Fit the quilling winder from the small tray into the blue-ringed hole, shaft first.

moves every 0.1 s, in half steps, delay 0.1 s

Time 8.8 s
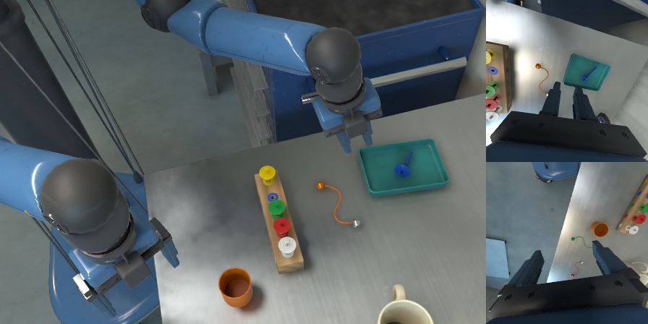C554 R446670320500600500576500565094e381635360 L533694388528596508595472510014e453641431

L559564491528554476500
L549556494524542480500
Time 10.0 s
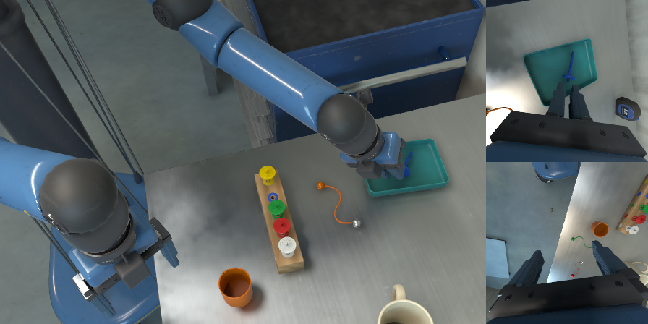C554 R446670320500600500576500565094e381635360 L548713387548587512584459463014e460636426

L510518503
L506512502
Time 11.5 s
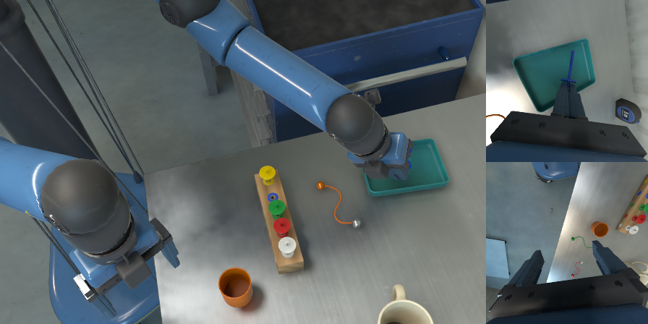C554 R446670320500600500576500565094e381635360 L550710387546588510584460462005e461636427

L460424493481510523500
L450428491477512528500
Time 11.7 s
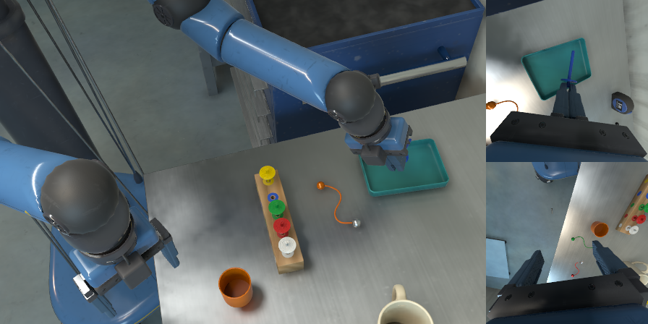C554 R446670320500600500576500565094e381635360 L546701386539592502585464462005e457639431

L442438488475514531500
L439448488475516531500
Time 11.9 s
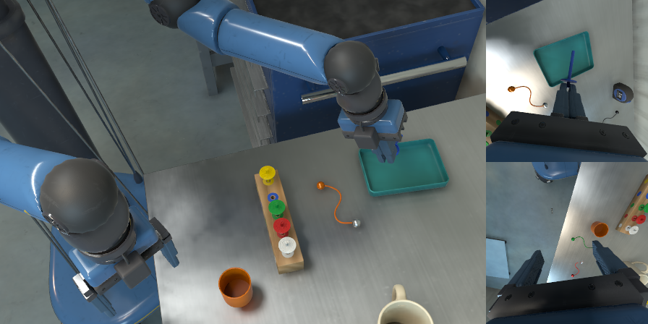C554 R446670320500600500576500565094e381635360 L541696385532595494586468461005e456640432

L438456487475516531500
L435464487474514533500
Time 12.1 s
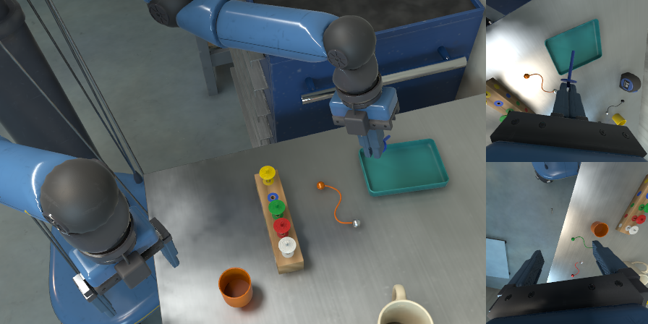C554 R446670320500600500576500565094e381635360 L533689384517597481587476458005e455642436

L433470486472514532500
L434474489472514532500
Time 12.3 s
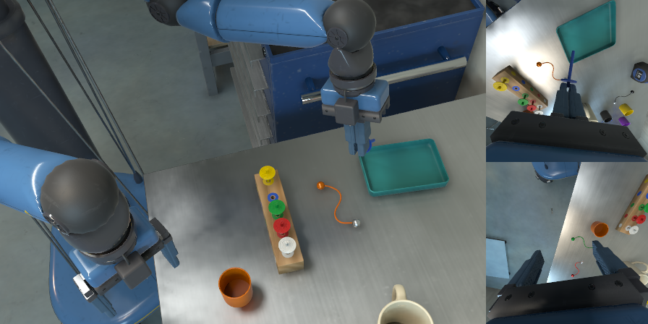C554 R446670320500600500576500565094e381635360 L527687382508596473588480456005e454643437

L432480488472514532500
L434486489472516532500
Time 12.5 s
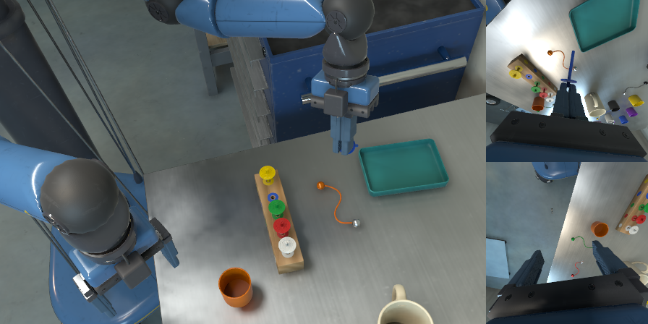C554 R446670320500600500576500565094e381635360 L518684381492592460587487453005e453644440

L434490489473516530500
L435494487472514529500
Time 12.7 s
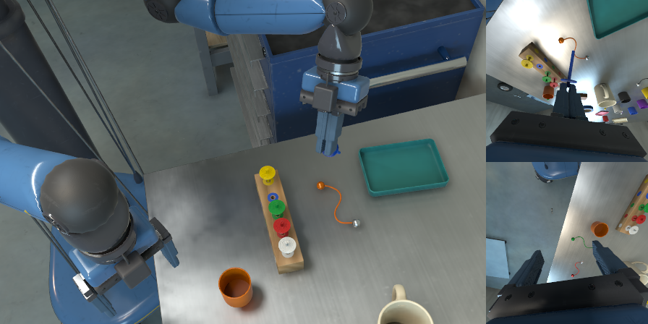C554 R446670320500600500576500565094e381635360 L511682380480586452585491448005e452645442

L437498489470514530500
L438504490470514530500
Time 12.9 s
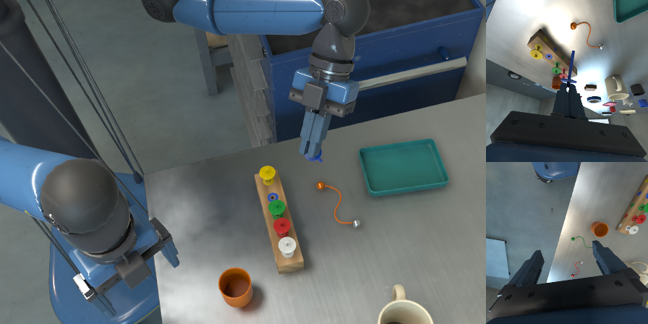C554 R446670320500600500576500565094e381635360 L504682378468577445583495445005e450646443

L440510491472514529500
L444516492473512527500
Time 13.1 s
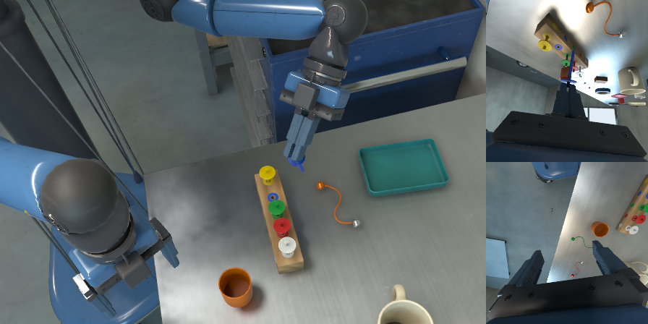C554 R446670320500600500576500565094e381635360 L497683377457566439580497441005e449646445

L456522493478510524500
L466526495482508519500
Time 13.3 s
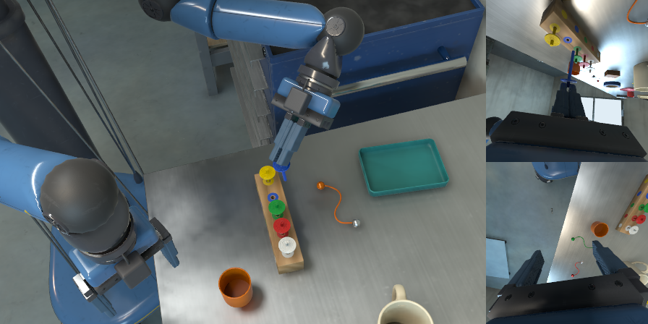C554 R446670320500600500576500565094e381635360 L492686376449556435578499438005e449646445

L478528496
L488528499
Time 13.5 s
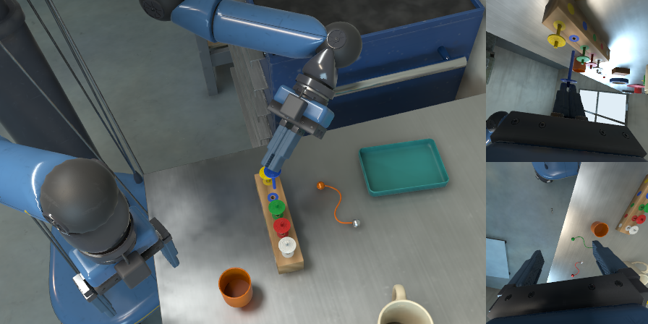C554 R446670320500600500576500565094e381635360 L490688376445551434577500436005e449646445

L496516499500500500500
hold
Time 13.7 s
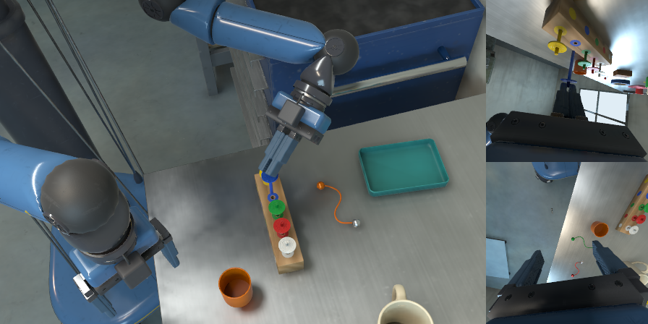C554 R446670320500600500576500565094e381635360 L489691376445551434577500436005e449646445

L500500500
hold
hold
